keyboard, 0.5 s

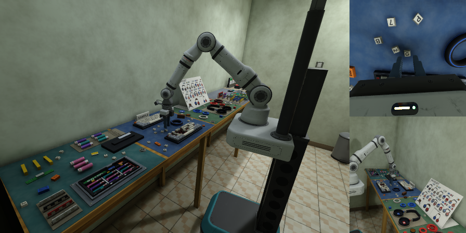R -38 480 1076, 0 100 0, 46 0 89, 25. Base. Camera 523, 1 36 93, 100 -3 0

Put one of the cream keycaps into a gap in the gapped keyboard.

> d1 f12
